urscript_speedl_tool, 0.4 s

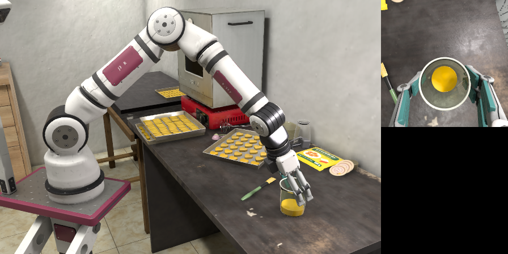R 279 548 896, 38 92 11, 27 0 -96, 78. Camera 619, -1 36 93, 100 3 0

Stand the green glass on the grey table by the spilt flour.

speedl(in_tool([0.000, -0.001, 0.002, 0.00, 0.00, 0.01]), a=5)
rq_move(46)
